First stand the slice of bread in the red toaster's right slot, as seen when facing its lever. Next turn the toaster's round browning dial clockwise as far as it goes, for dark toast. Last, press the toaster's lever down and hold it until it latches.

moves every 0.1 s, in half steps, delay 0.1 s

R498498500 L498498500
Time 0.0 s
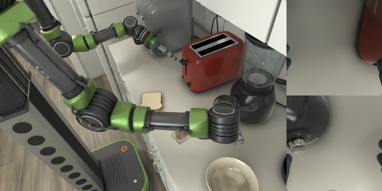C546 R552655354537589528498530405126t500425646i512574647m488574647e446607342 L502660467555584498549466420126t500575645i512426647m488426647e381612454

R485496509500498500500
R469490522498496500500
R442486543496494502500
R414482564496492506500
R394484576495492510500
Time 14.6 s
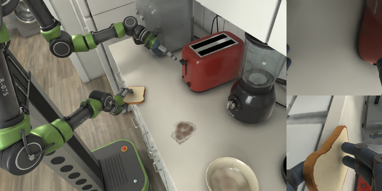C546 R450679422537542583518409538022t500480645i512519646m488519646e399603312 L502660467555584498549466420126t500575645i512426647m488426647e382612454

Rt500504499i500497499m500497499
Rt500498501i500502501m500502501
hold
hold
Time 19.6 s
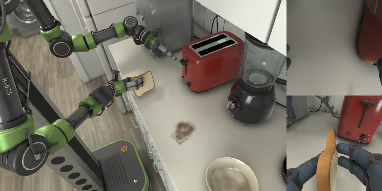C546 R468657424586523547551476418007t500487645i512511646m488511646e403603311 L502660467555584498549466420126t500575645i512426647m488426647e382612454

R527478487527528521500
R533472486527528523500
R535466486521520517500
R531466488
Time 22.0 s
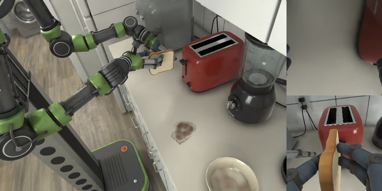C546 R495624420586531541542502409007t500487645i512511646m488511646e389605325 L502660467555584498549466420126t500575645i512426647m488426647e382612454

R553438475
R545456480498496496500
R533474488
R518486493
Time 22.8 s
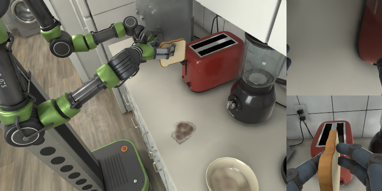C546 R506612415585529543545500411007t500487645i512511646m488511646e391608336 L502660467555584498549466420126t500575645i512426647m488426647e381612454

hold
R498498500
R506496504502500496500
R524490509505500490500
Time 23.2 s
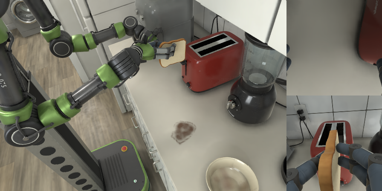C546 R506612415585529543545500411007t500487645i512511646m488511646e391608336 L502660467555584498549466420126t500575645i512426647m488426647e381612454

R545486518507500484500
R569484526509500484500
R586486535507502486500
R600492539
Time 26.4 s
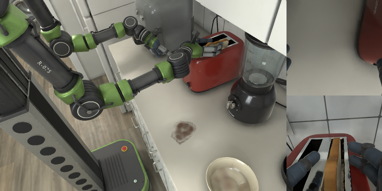C546 R552628433588519544545500410044t500469646i512530647m488530647e433611356 L502660467555584498549466420126t500575645i512426647m488426647e381612454

Rt500499500
hold
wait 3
R496498498
R494496498
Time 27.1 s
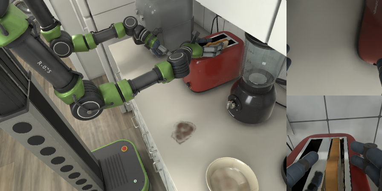C546 R552628433588519544545500410048t500467646i512532647m488532647e433611356 L502660467555584498549466420126t500575645i512426647m488426647e381612454

R478486493
R459476484
R431474472498500500500
R406478459496502500500
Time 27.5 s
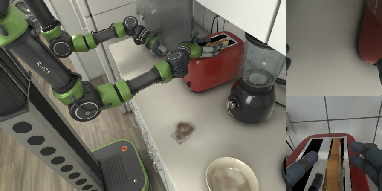C546 R550627432588519544545500410048t500467646i512532647m488532647e430611355 L502660467555584498549466420126t500575645i512426647m488426647e381612454

R385488450494504500500
R373496443492504500500
R369506441490506501500
R371518443488508501500
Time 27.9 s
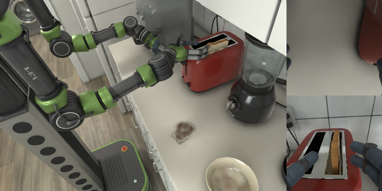C546 R534624425588521542543497410048t500467646i512532647m488532647e414612348 L502660467555584498549466420126t500575645i512426647m488426647e381612454

R382544452480514503500
R402570463472518503500
R427594478464522502500
R450608489460524504500
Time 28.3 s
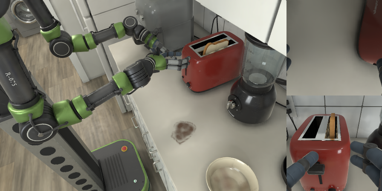C546 R516630417590526534538489408048t500467646i512532647m488532647e398610338 L502660467555584498549466420126t500575645i512426647m488426647e381612454

R466614498460526504500
R474612501460526504500
R478612503460526502500
R482612505458526502500
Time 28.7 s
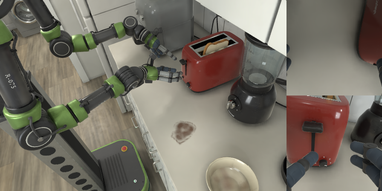C546 R509648415593534515526469408048t500467646i512532647m488532647e399609333 L502660467555584498549466420126t500575645i512426647m488426647e382612454

R499608510460526502500
R521596515464524502500
R535574518472520503500
R535552516480516503500
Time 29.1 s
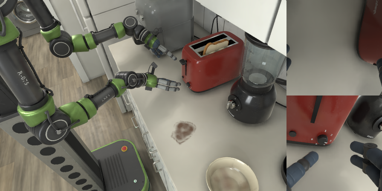C546 R508666416593536495514450414048t500467646i512532647m488532647e409612339 L502660467555584498549466420126t500575645i512426647m488426647e381612454

R526530509488510501500
hold
R504504500
hold
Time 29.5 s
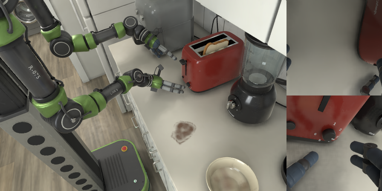C546 R513673418592536485509443419048t500467646i512532647m488532647e415612347 L502660467555584498549466420126t500575645i512426647m488426647e381612454

hold
hold
R508500502t500504500i500496500m500496500
R518500507t500512500i500488500m500488500
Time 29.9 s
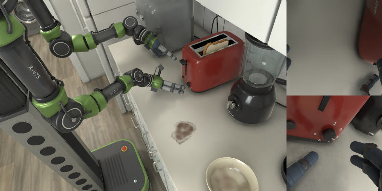C546 R513673418592536485509442419048t500467646i512532647m488532647e415612347 L502660467555584498549466420126t500575645i512426647m488426647e381612454

R526498509t500512500i500487500m500488500
R530498510498500502500t500513500i500487500m500487500
R528498509t500509500i500491500m500491500
R524500509t500505499i500496499m500496499
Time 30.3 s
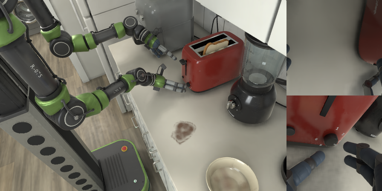C546 R516673419592536485509442419028t500477646i512522647m488522647e417612350 L502660467555584498549466420126t500575645i512426647m488426647e381612454

R516500507500500500500t500503500i500496500m500497500
R508500504t500504499i500496499m500497499
R504500502t500509497i500490497m500492498
R504500502t500515494i500485495m500489496
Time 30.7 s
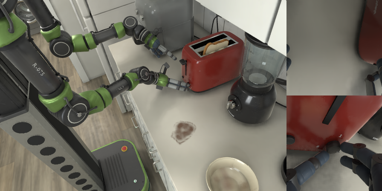C546 R520673421592536484509442419015t500484645i512518647m488515647e419612352 L502660467555584498549466420126t500575645i512426647m488426647e381612454

R504500502t500514494i500484494m500490496
R504500504
Rt500511495i500485494m500498499
R504500502502500500500t500510496i500485495
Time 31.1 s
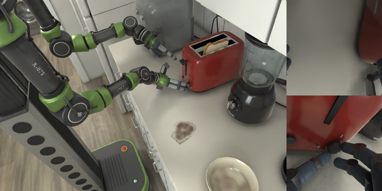C546 R520674421592536484509442419007t500487644i512518647m488505643e420612353 L502660467555584498549466420126t500575645i512426647m488426647e381612454

R504498502512500505500t500509497m500501501
R502498502526500509500i500483494
R502496500543500516500
R502496500555500521500i500484495
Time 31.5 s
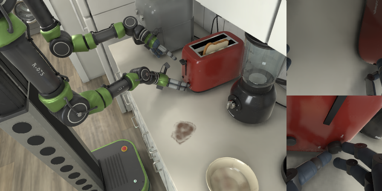C546 R520674421591539486510446417007t500488644i512519647m488505643e419612352 L502660467555584498549466420126t500575645i512426647m488426647e382612454

R502496500561500523500
R504496498563500523500t500507497i500485495
R504496498561500521500t500506498
R504496498559500521500m500501500
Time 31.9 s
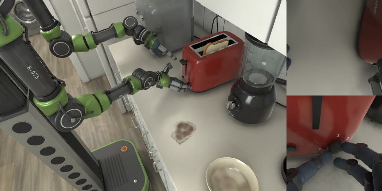C546 R520674422587550497515470406007t500488644i512519647m488505643e416612348 L502660467555584498549466420126t500575645i512426647m488426647e382612454

R504496496559502521500t500505498
R504496496561502525500
R504496496565502529500
R504494496566500534500t500508497i500483495
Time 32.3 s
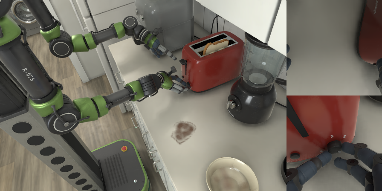C546 R520673422579559517516507401008t500487644i512519647m488506643e413612347 L502660467555584498549466420126t500575645i512426647m488426647e382612454

R506494496566500538500t500509497m500499500
R506494496566498538500
R506494496566498538500
R506494496564496537500
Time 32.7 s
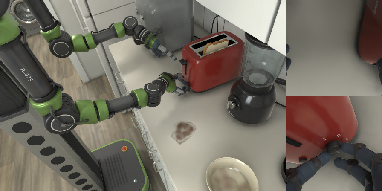C546 R520673422567564538511542410008t500487645i512517647m488506643e413612348 L502660467555584498549466420126t500575645i512426647m488426647e382612454

R506494496558496535500t500509497i500486496
R506496496549496529500
R506496496537498520500t500508497m500501500
Rt500507497i500486495
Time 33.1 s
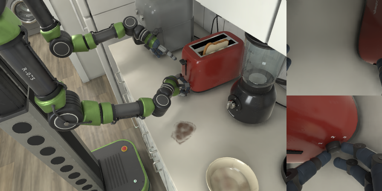C546 R520672422554560559502570428007t500487645i512517647m488505643e418612350 L502660467555584498549466420126t500575645i512426647m488426647e381612454

hold
R504498500504500502500t500507498m500501501
hold
hold
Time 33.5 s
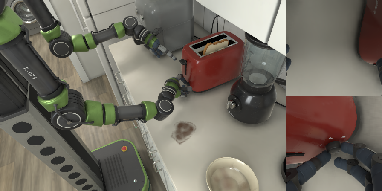C546 R520672421551556565499576435008t500487645i512518647m488506643e419612350 L502660467555584498549466420126t500575645i512426647m488426647e381612454

hold
Rt500505498i500490496
R504498498t500502499i500497499
Rt500499500i500501500m500501500
R504500498t500497500i500502500m500503500
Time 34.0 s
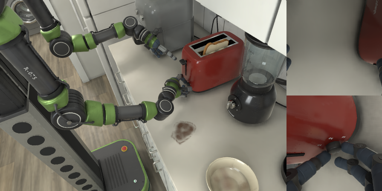C546 R520672421550556565498576435009t500486645i512518647m488507644e420612350 L502660467555584498549466420126t500575645i512426647m488426647e382612454

R502500498t500496500i500503500m500504500
Rt500496500i500504500m500506500
Rt500491500i500506499m500512501
Rt500490501i500503500m500512502
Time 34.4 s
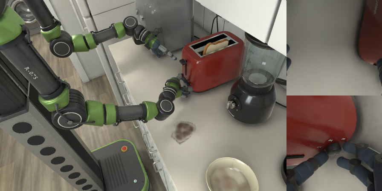C546 R520672421551556565499576435017t500482645i512522647m488511644e420612350 L502660467555584498549466420126t500575645i512426647m488426647e381612454

Rt500490501i500501499m500510502
Rt500492501
Rt500493501
hold
R500500500m500501500
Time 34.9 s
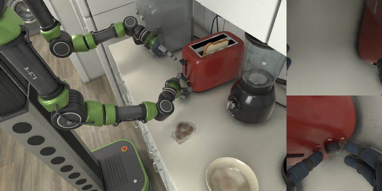C546 R520672421551556565499576435032t500474645i512524646m488523646e420612350 L502660467555584498549466420126t500575645i512426647m488426647e381612454

Rt500496501
R500500500498500498500
R498500500486502491500t500497501
R496500502473504485500t500498501
R496500504453506473500t500499501
R496500506442506465500t500500501
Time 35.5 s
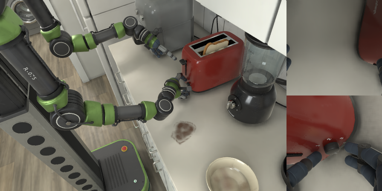C546 R520673421553558562501573431034t500472645i512524646m488523646e418612350 L502660467555584498549466420126t500575645i512426647m488426647e381612454

R496500504432506458500t500501501
R496500504428504456500
R496500504426502456500t500501500
R498498504428500456500t500501500
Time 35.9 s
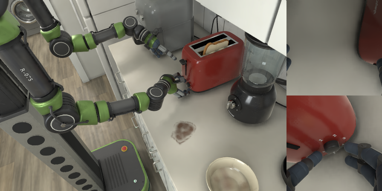C546 R519673421566564539510544411033t500473646i512524646m488523646e413612347 L502660467555584498549466420126t500575645i512426647m488426647e381612454

R498498502432500462500t500501500
R500498502438498469500t500501500
R500496502441500473500t500501500
R500496502443500475500
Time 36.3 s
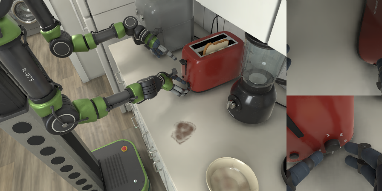C546 R519674421579559516516506401032t500475646i512524646m488523646e413612346 L502660467555584498549466420126t500575645i512426647m488426647e381612454

R500498500441500475500
R500500500439500477500
R502500500435500475500t500500499
R502498498439500477500
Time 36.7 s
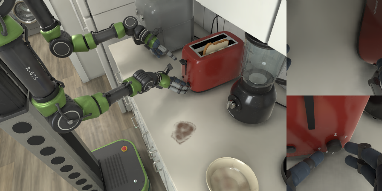C546 R519674421586551499515473405031t500476646i512524646m488523646e415612348 L502660467555584498549466420126t500575645i512426647m488426647e381612454

R504496498451502479500
R502494498465502484500
hold
Rt500499501
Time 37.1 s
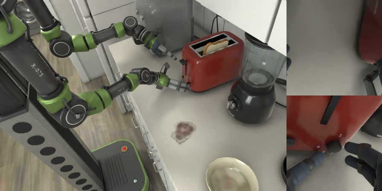C546 R520673421591539486511446417030t500476645i512524646m488523646e419612351 L502660467555584498549466420126t500575645i512426647m488426647e381612454

R502498498
hold
hold
Rt500503500i500496500m500496500
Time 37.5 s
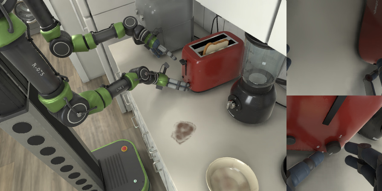C546 R520673421592536485509442419030t500476645i512524646m488523646e419612352 L502660467555584498549466420126t500575645i512426647m488426647e381612454

R504500498t500511500i500489500m500489500
Rt500503499i500498499m500498499
Rt500509497i500493498m500493498
Rt500512494i500490496m500491496
Rt500512496i500490497
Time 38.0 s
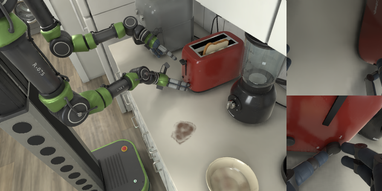C546 R520673421592536484509442419018t500482644i512518646m488517646e419612352 L502660467555584498549466420126t500575645i512426647m488426647e381612454

Rt500505499i500495499m500498500
R498500500t500502500i500496500m500503502
R500500500t500503500i500495499m500503502
Rt500504499
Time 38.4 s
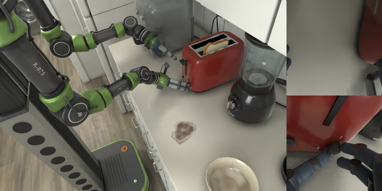C546 R520673421592536484509442419013t500484644i512518646m488511644e419612352 L502660467555584498549466420126t500575645i512426647m488426647e381612454

R502502500i500494498
Rt500505498i500493498m500499499
R502500500502500502500t500506498i500491498m500497499
R500500500512500505500t500508498i500490497m500496499
R500500500524500509500t500509497i500488496m500496499
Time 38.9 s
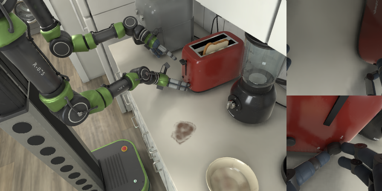C546 R520674421592536484509442419013t500485644i512518646m488512644e420612353 L502660467555584498549466420126t500575645i512426647m488426647e381612454

R500498500541500516500t500510497i500487496m500496499
R500498498553500521500t500510496i500485495m500496499
R500496498559500523500i500484495m500497499
R500496496561500523500t500510496i500483495m500497499
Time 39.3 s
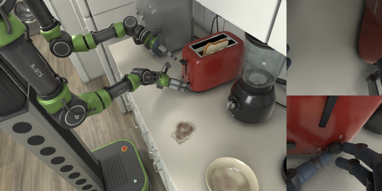C546 R520674421589545492513458410009t500487644i512519646m488508643e418612350 L502660467555584498549466420126t500575645i512426647m488426647e381612454

R502496496561500521500
R502496496559502521500
R502496496559502523500
R502496496561502527500i500482494m500499500
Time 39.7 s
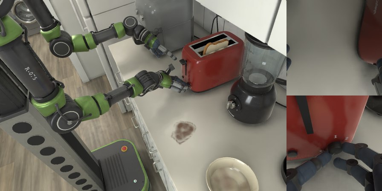C546 R520673422583555508516490402007t500487644i512519646m488505643e414612347 L502660467555584498549466420126t500575645i512426647m488426647e382612454

R502496494565502529500
R502496494566502534500
R504496494566500536500
R504496494562498535500
